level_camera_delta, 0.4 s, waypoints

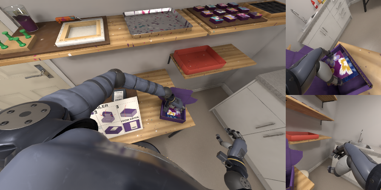R 435 556 100, 9 71 70, 76 -50 41, 37, tips 15 21 124, 21 73 126, 4 73 125, -12 74 122, -27 75 110. L 243 696 301, 2 100 5, -97 0 24, 94, tips 15 7 124, 24 -102 125, 6 -101 126, -10 -43 56, -22 -41 51. Base. Head 22 58. Camera 796, 0 85 53, 100 0 0

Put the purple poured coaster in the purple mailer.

R500500500500500500499t500500500l500500500 L500549498500500500485t501482502i500505501m500506501r500500500l501500500 B500500500
